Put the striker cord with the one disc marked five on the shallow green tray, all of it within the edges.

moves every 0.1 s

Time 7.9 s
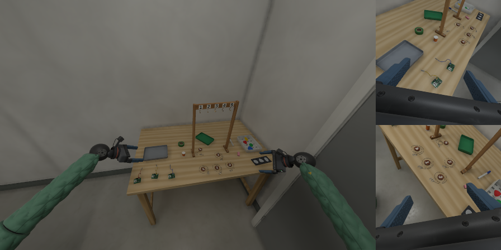C535 R614666383442565549530461587110e649659233 L421654390567557547556502417110e333642250

R500498499 L500499499
R498500500499501500500
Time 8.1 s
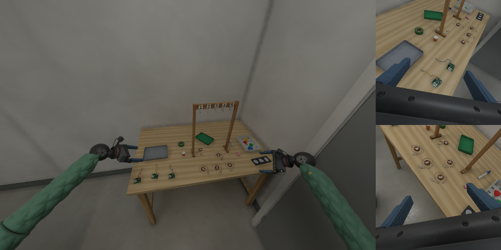C535 R614665383442565549531462587110e649658233 L421654390567557547556502417110e333642250

R495502503498502500497
R489505508497503500500
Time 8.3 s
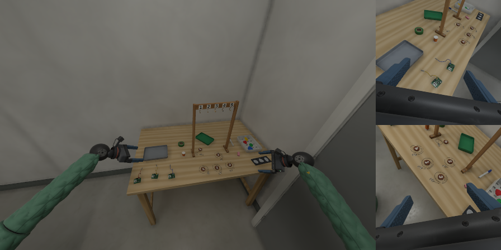C535 R613666384443566549532463587109e648659234 L421654390567557547556502417110e333642251

R483508513495505500488
R476513519492508501500
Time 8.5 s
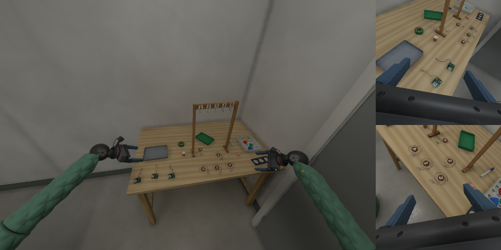C535 R609669388445568548536467587098e647659237 L421654390567557547556502417110e333642251

R470515524490510501489e483512534
R465515529490511500500e478514540
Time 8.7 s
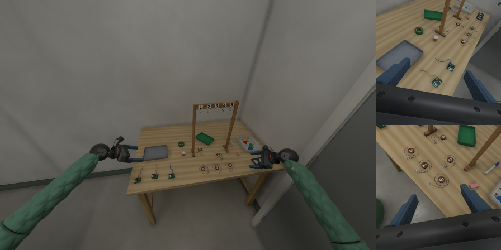C535 R602672393448571547542474587087e645661243 L421654390567557547556502417110e333642251

R462515531490512500490e474514543
R461515533491512500500e471513545
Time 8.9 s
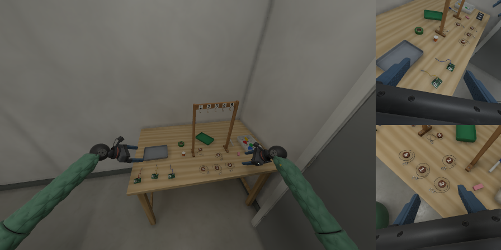C535 R595676400452575546550480584077e640664251 L422654390567557547556502417110e333642250

R460513533492511500489e468513545
R460512534493510499500e466512546
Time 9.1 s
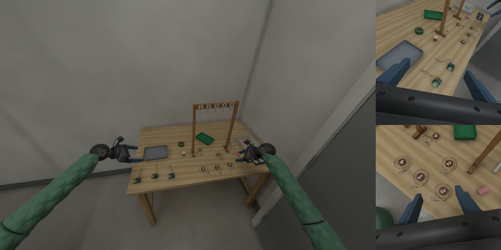C535 R586679407455577545556485582066e634667259 L422654390567557547556502417110e333642250

R461511533494509499490e465510545
R461511534494508500500e463509544
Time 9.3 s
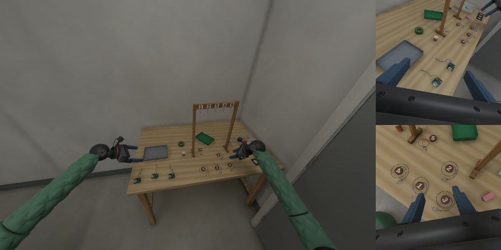C535 R578682414458579544561488579056e627669268 L422654389567557547556502417110e333642250

R462511533495508500494e462507542
R460512534496507501500e460505541
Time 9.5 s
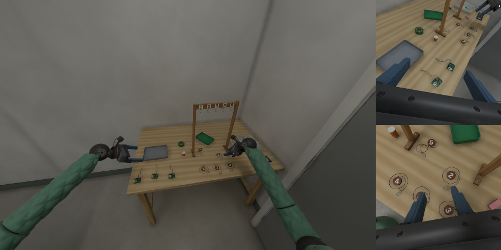C535 R570684421460581543565492575050e620671276 L422654389567557547556502417110e333642250

R461512533497507501500e461503538
R461513533498507501500e460502537
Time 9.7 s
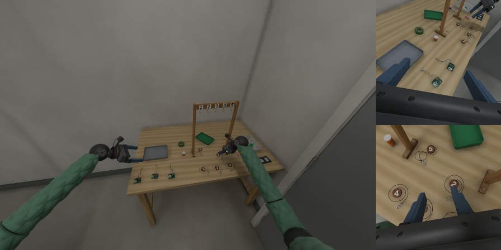C535 R562687428462582543569494572050e612672283 L422654389567557547556502417110e333642249

R461513533498507501500e459501535
R462513533499507502500e458500533
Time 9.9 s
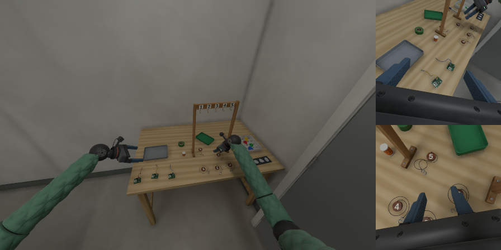C535 R556690433463582544571495570050e605672289 L422654389567557547556502417110e333642249

R460514534500508503500e456499532
R463515532500509503500e458498527
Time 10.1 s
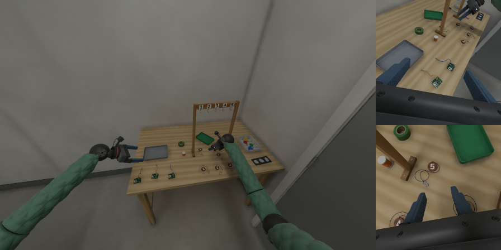C535 R548693441464582545575497566050e596672295 L422654389567557547556502417110e333642249

R463514530501509503500e458497525
R467512527502509503500e461497522
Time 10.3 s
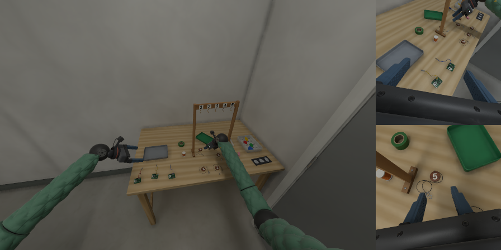C535 R538697449465580548580499560050e589672299 L422654389567557547556502417110e333642249

R473510522502508502500e466497518
R482506515502507502500
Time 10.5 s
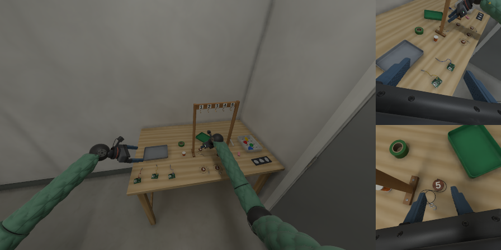C535 R534698452466580550582499557050e582671302 L422654389567557547556502417110e334642249

R488503509501505502500
R494501505
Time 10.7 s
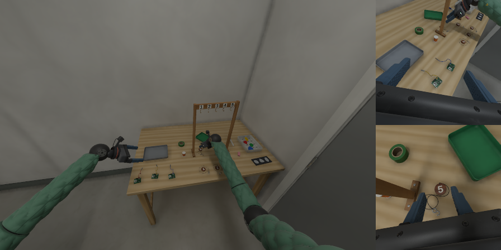C535 R531699455467579552585500553050e579671303 L422654389567557547556502417110e334642249

R498499502501501500500
hold
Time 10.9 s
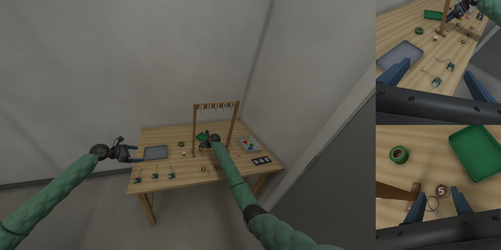C535 R530700455468579553585500553050e578671304 L422654389567557547556502417110e334642249

L501498499
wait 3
R503498498
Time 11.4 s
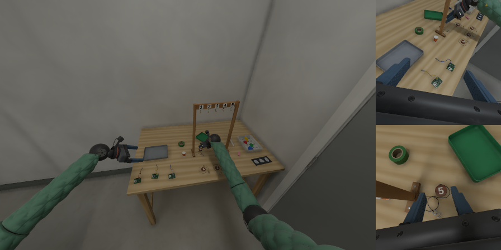C535 R530700455468579553585500553050e578671304 L422654389567557547556502417110e334642249

R503497498
hold
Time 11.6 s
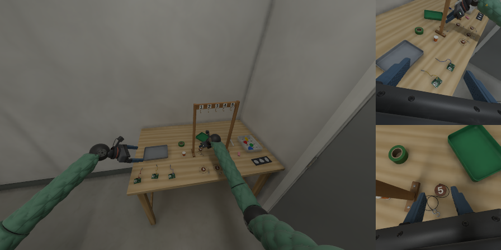C535 R531700455468579553585500553050e578671304 L422654389567557547556502417110e334642249

hold
hold
R499501501
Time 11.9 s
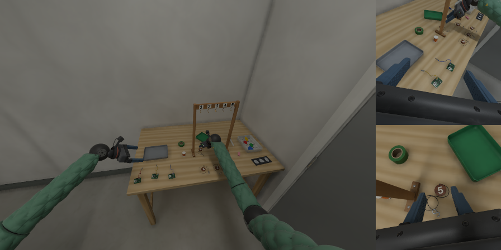C535 R531699455468579553585500553050e578671304 L422654389567557547556502417110e333642249

R498505504
R495512508
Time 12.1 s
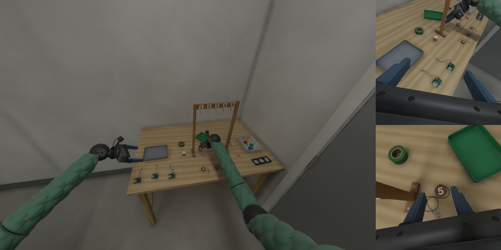C535 R530700456468579553585500553050e578671304 L422654389567557547556502417110e334642249

R494517511
R494522510
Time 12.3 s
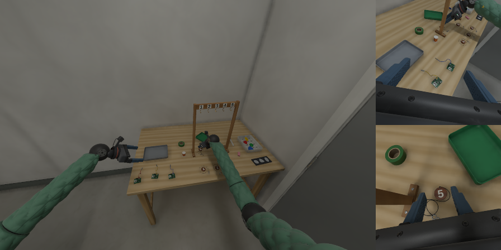C535 R529703458468579553585500553050e576670306 L422654389567557547556502417110e333642249

R495525508
R497522504e487495509
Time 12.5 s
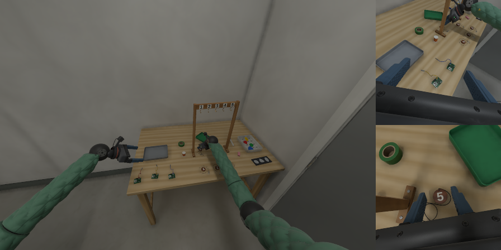C535 R528710460468579552585500553050e575669308 L422654389567557547556502417110e334642249

R499515502
R500509500
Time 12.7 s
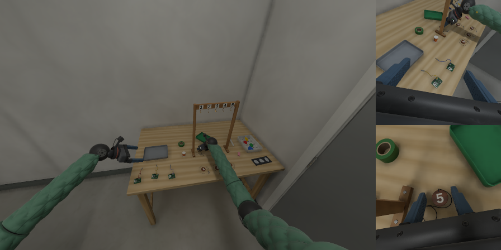C535 R527714461467579552585500553050e573669308 L422654389567557547556502417110e334642249

R501504500
R501501499
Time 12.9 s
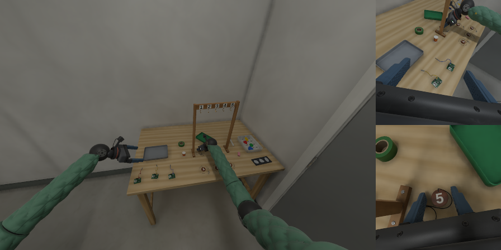C535 R527715461468579553585500553050e573669308 L422654389567557547556502417110e334642249

hold
R501499499500500500460
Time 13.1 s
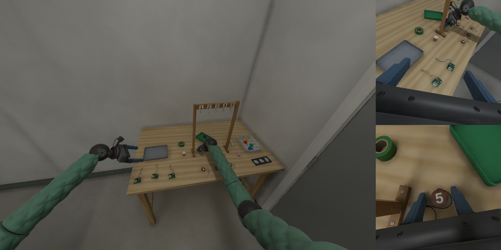C535 R527715461468579553585500553050e573669308 L422654389567557547556502417110e334642249

R501498499500500500460
R501498499500500500460
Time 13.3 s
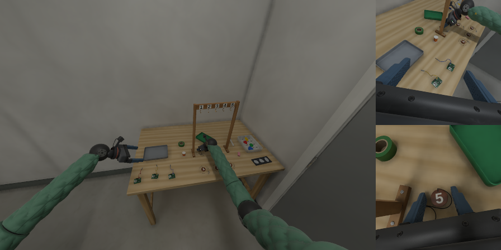C535 R527715461468579553585500553050e573669308 L422654389567557547556502417110e334642249

R500498499500500500460
R501498499500500500490
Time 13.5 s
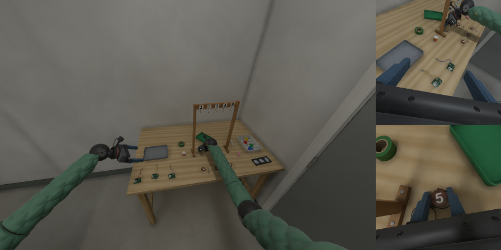C535 R527715461468579553585500553033e573669308 L422654389567557547556502417110e334642249

R501499499500500500490
R501499499500500501490
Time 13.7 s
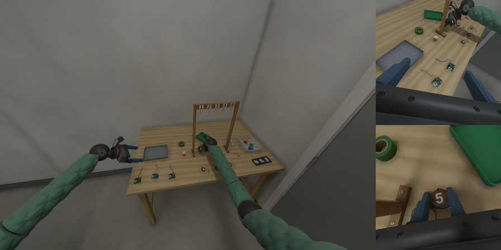C535 R527715461468579552585500553033e573669308 L422654389567557547556502417110e334642249

hold
hold
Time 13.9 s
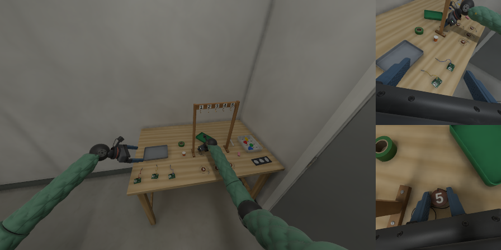C535 R527715461467579552585500553033e573669308 L422654389567557547556502417110e334642249

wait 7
R500498499
hold
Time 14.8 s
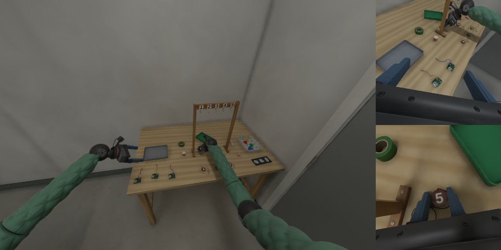C535 R527715461467579552585500553033e573669308 L422654389567557547556502417110e334642249

hold
hold
R501494499
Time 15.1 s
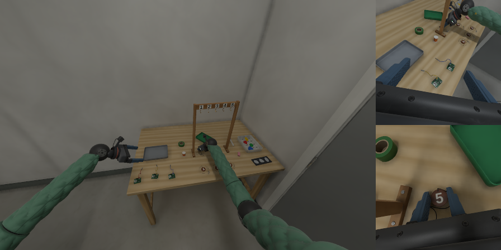C535 R527715461467579552585500553033e573669308 L422654389567557547556502417110e334642249

R501490499
R501482498502501501500
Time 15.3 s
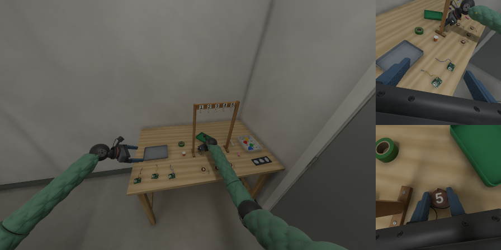C535 R527714461467579552585500553033e573669308 L422654389567557547556502417110e334642249

R502475498504501502500
R503466497507502504500e500505493
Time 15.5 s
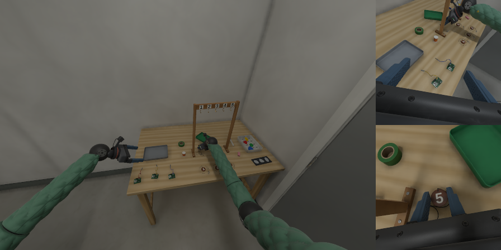C535 R527709461467577555585500552033e574670307 L422654389567557547556502417110e334642249

R503458496509503506500e500508489
R503452492512504508500e500511483
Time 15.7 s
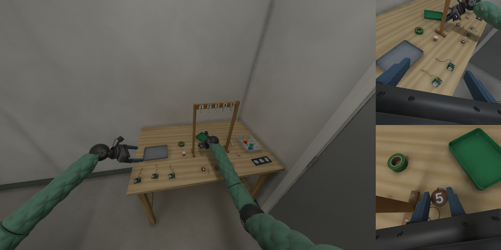C535 R527701460465572560586500550033e574672304 L422654389567557547556502417110e334642249

R505446491515505509500e500511481
R505444490516505509500e498512479
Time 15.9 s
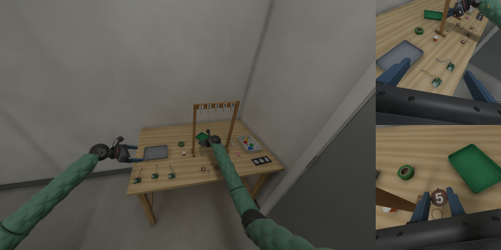C535 R528691458463564568588501547033e575675299 L422654389567557547556502417110e334642249

R505442489516505509500e496511480
R505443489516505509500
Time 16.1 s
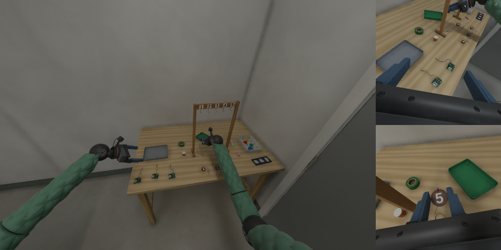C535 R529679457462553576590501544033e575677294 L422653389567557547556502417110e334642249

R506443489517505509500
R507443490517505509500
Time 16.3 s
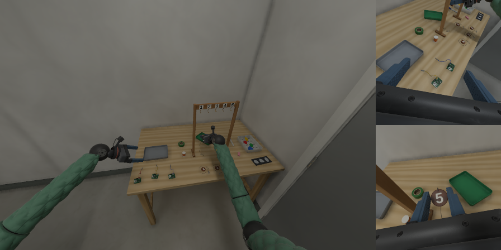C535 R530668455462542582591502541033e574680290 L422654389567557547556502417110e334642249

R507442491517505509500
R507443495517505508500
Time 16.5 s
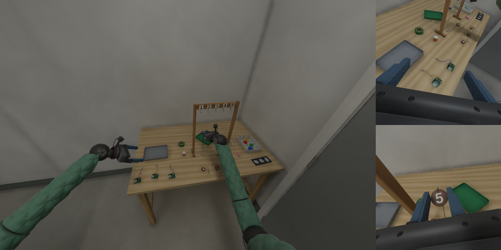C535 R531656453463530588592502538033e573681287 L422654389567557547556502417110e334642250

R508447499518505508500
R509454507518505508500
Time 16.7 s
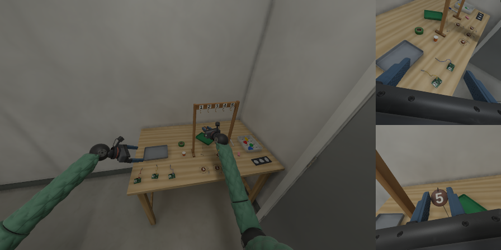C535 R533645453465518592593503535033e571682286 L422654389567557547556502417110e334642250

R511460515518504508500
R512468526518504507500
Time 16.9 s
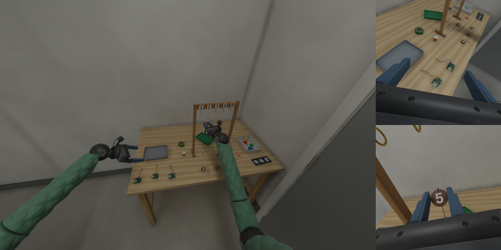C535 R535637456467504594594504533033e571681288 L422654389567557547556502417110e334642250

R514478534517503507500
R514487542516503506500
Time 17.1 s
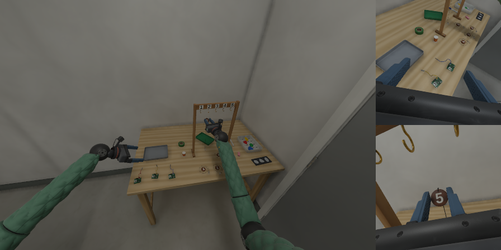C535 R537632463469491595595504531033e574679292 L422654389567557547556502417110e334642250

R515492547515502505500
R514496546512502504500
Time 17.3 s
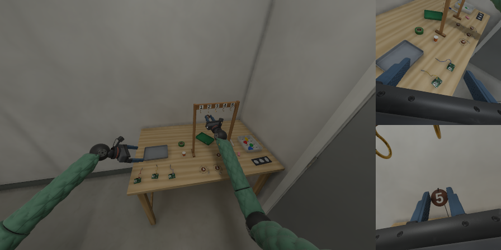C535 R539631470471482594595505530033e582673301 L422654389567557547556502417110e334642250

R515498541509502503500
R510499532506501502500
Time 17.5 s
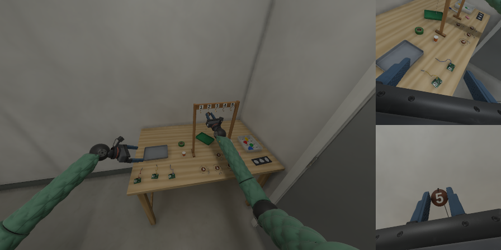C535 R541631479473474593595505529033e591665309 L422654389567557547556502417110e333642249

R508498525505500502500e517468534
R506498516503500501500e507477525 L500498498
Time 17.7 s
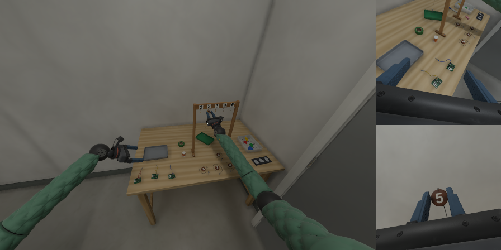C535 R543631487474469591596505529033e595659315 L422654389567557547556502417110e333642249

R503498510e502484518
R503498505
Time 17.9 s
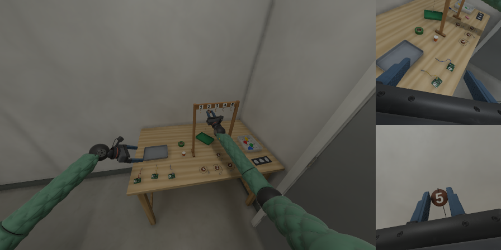C535 R544631489474467591596505529033e596656318 L422654389567557547556502417110e333641249

hold
hold
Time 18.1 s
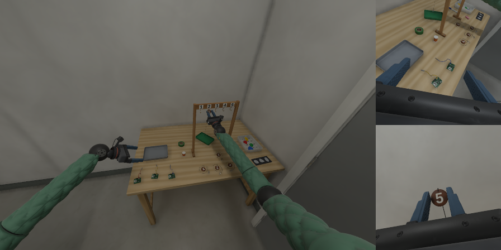C535 R544631490474468591596505529033e596655318 L422654389567557547556502417110e333641249

hold
hold
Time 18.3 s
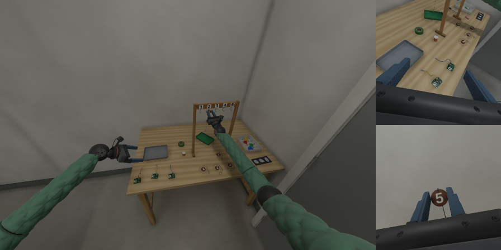C535 R544631490474468591596505529033e596655318 L422653389567557547556502417110e333641249

hold
R499499498
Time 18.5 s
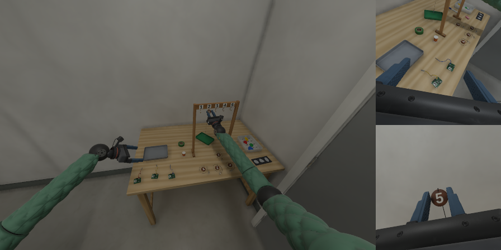C535 R544631490474468591596505529033e596655318 L422654389567557547556502417110e333641249

hold
hold
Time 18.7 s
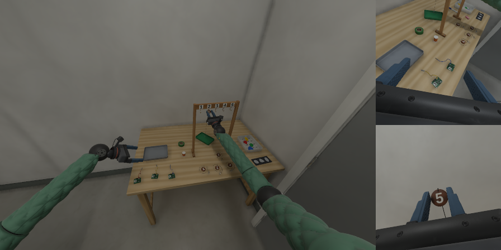C535 R544631490474468591596505529033e596656318 L422654389567557547556502417110e333641249

hold
hold
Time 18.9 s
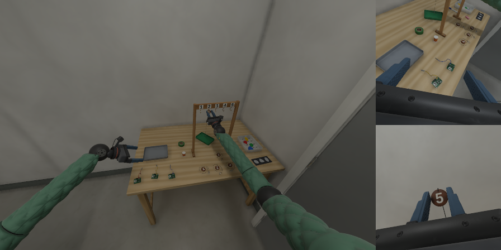C535 R544631490474468591596505529033e596656318 L422654389567557547556502417110e333641249

hold
hold
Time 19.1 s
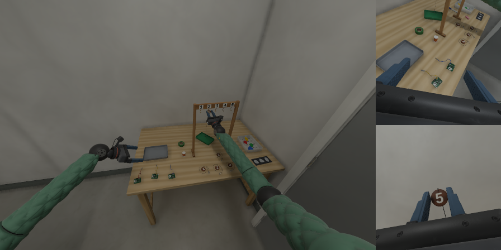C535 R544631490474468591596505529033e596656318 L422654389567557547556502417110e333641249

R502502499499500500500
R502508500497500499500
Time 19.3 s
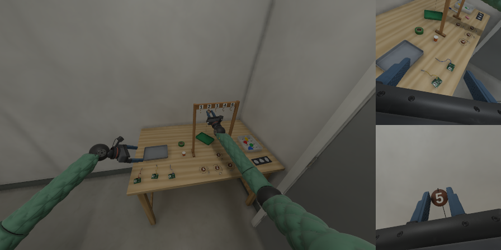C535 R544631490474468591596505529033e596656318 L422654389567557547556502417110e333641249

R501518500493500498500
R500525501490500496500
